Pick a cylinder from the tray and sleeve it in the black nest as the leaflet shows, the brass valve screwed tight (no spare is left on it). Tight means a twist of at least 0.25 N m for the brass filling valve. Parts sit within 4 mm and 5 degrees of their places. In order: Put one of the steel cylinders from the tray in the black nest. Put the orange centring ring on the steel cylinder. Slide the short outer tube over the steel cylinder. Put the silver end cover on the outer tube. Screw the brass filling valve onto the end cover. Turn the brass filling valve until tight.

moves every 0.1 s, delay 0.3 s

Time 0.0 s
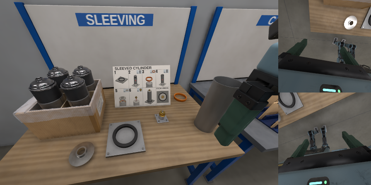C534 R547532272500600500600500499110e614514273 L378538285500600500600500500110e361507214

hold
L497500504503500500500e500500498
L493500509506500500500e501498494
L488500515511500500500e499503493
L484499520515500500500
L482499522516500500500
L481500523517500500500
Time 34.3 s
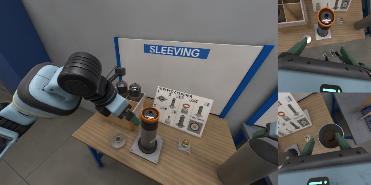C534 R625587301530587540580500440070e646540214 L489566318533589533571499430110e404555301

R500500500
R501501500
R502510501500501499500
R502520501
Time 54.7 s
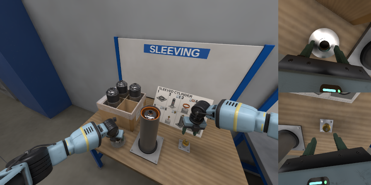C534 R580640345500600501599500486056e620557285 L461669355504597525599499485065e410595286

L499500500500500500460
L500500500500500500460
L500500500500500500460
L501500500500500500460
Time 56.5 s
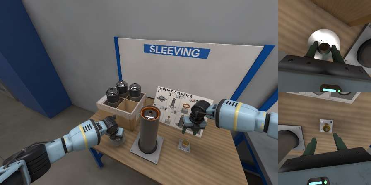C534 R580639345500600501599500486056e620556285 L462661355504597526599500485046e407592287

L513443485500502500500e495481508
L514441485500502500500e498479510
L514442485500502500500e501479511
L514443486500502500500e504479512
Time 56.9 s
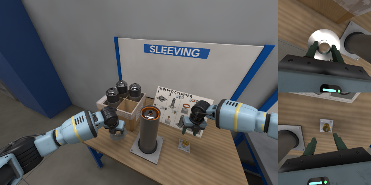C534 R580640344500600501599500486056e620557285 L467637349505597525598500483046e403584289

L514440486501502500500e506477513
L514441485500502500500e508475513
L514443485500503500500e506463515
L515441486500503500500e504448515
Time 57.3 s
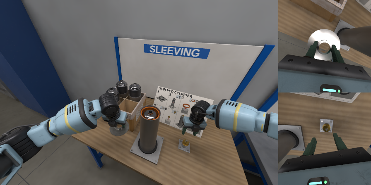C534 R580640345500600501599500486056e620557285 L472613343505597525598500480046e403576294

L516444486500503500500e505444513
L522449487e513447511
L530461491500501500500e523457510
L541482504500502500500e535476511
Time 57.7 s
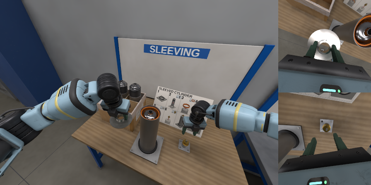C534 R580640345500600501599500486056e620557285 L478589337506597525597500476046e406560300

L548504518e544495511
L551515526500502499500e548503510
L548515527501503499500e547503506
L539513522e540503503
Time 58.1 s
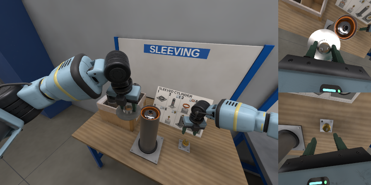C534 R580639345500600501599500486056e620556286 L491573334507597525596500473046e416543306

L529508516501501500500e531501501
L516504509
hold
hold
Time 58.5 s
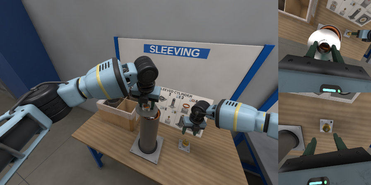C534 R580640345500600501599500486056e619556285 L511580345508597524595500470046e435544308

hold
L500509502
L500519504501501499500
L499519503
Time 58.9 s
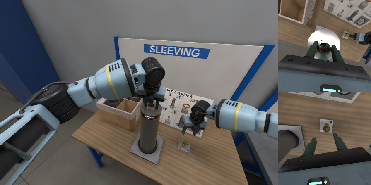C534 R580639345500600501599500486056e620556285 L515581347508597525595500470046e440544308

L499512501
L500509499
L500508499
L500504500
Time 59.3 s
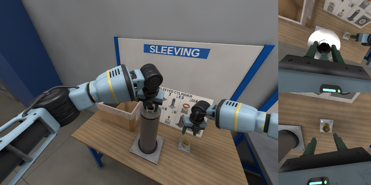C534 R580640344500600501599500486056e620557285 L515587348509596525595499469046e439548308

hold
hold
hold
L500505500499500500520
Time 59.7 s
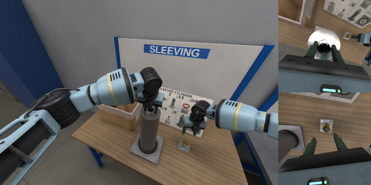C534 R580639345500600501599500486056e620557285 L515590349509596526595499469046e439549308

hold
hold
hold
hold
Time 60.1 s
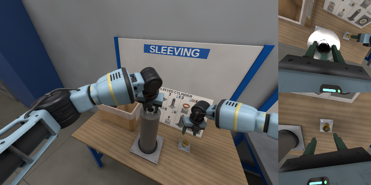C534 R580640345500600501599500486056e619557285 L515590348509596525595499469056e439549308

L498505501
hold
hold
R504510500499500500500 L497490497
R507520500 L493476493500499500500
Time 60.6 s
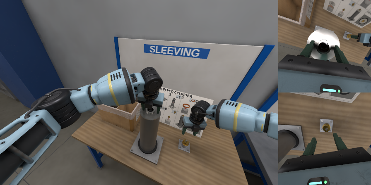C534 R580640345500600501599500486056e619557285 L515590348509596525595499469065e439549308

R505525499 L481469489500498500500e481483500
R502526499 L466472486500496500500e467486498
R500527499 L451482487500494500500e455494495
R500526501 L442493488499492500500e448501492
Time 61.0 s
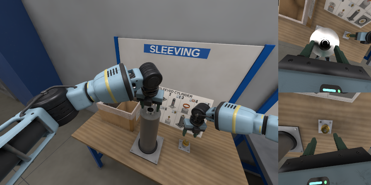C534 R582645344500600500599500486056e619559285 L513583346509596526595499470066e438547308

R499527500 L439499488499492500500e445504488
R500526499 L439500488499492500500e446504483
R500519501 L439498487499492500500e448502479
R500514500500500500460 L438498487499492501500e449502475
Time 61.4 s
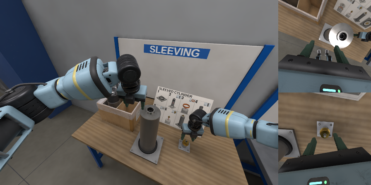C534 R582657344500600500599500486056e616564286 L492577340506596527598499479066e420544306

R500508499500500500460 L438499488499492501500e451502472
R500502500500500500460 L439498488499492500500
R500500500500500500460 L439499487499492500500
L439498487499492501500
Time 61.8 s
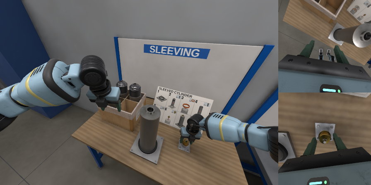C534 R582665344500600499599500486047e613569288 L465576335503596527600499491066e397546298

L440498488499492501500
L442498489499492500500
L451498490500493500500
L463499492500495501500
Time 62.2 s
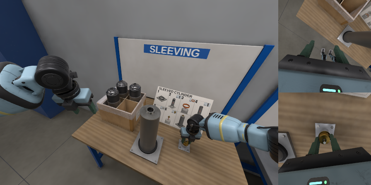C534 R582665345500600500599500486033e613569287 L439575330500596527600499503066e377546282

L480499496
L493500499
hold
hold
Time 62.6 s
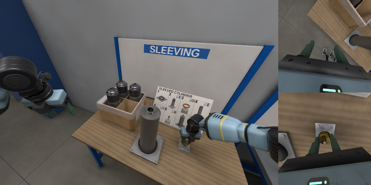C534 R582665345500600500599500486033e613569288 L420574326498596526599499512066e365546267

R500486500
R501470500
R500459501
R499456500
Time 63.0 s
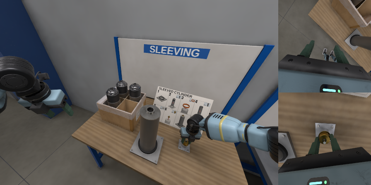C534 R582665344500600499599500486033e613569287 L419574326497597526599500512066e364546265

R492452500500496500500e508474500
R483449501500492500500
R475448501499489500500
R470448501499486500500 L500500500
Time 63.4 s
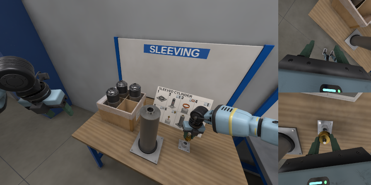C534 R582647345500600500599500486033e618561286 L419574326497597526599500512066e364546265

R467446502500485500500
R468447502500485499500
R468447501500485500500
R468447501500486500500e484475512
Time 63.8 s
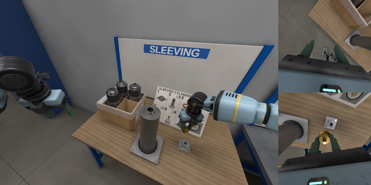C534 R570624345500600500600500505033e618551288 L419574326497597526599500512066e364546265

R468448501500486500500e481474512 Le499497499
R468448502500485500500e478475512
R468446502500485500500
R467449501500485500500
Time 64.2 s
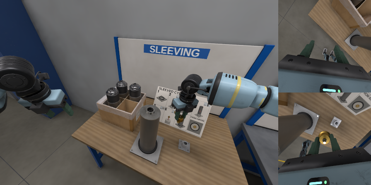C534 R556601346500600500596500526033e612541292 L419574325497597526599500512066e364546265

R465450502500484500500
R461453502500483500500
R454469502500485500500
R448486502500487500500
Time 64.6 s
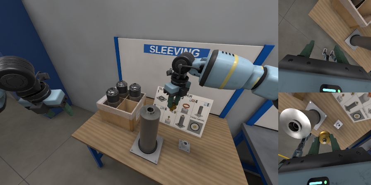C534 R542578347500600500588500548033e602530297 L419574325497597526599500512066e364545265

R454500501500490499500
R465505501501492500500e471499506
R481504501501495501500e485499503
R495501500e496499501
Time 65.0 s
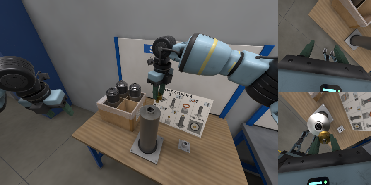C534 R522567348500600499575501566033e585524302 L419574326497597526599500512066e364545265

hold
hold
R502510499
R504521498
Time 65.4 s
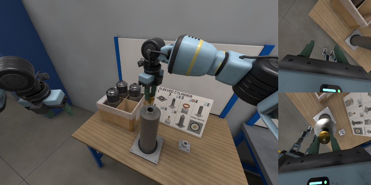C534 R515569348500600500571500570033e577524304 L419574325497597526599500512066e364545265

R506526497
R506524497
R503518498
R500511499
